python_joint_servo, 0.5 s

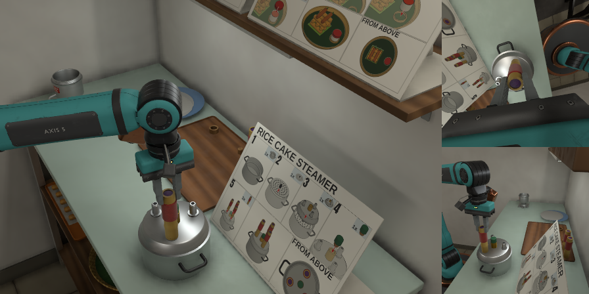R joints 39 -7 91 0 96 -112, 458 -326 243, 0 0 -100, -95 30 0, 29. Camera -17 -1008 968, 55 59 -59, 73 -68 -1
arm.servo_j([0.687, -0.123, 1.588, -0.002, 1.674, -1.954])
arm.gripper.move(0.029)

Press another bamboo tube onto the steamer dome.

arm.servo_j([0.687, -0.120, 1.569, -0.003, 1.691, -1.955])
arm.gripper.move(0.050)
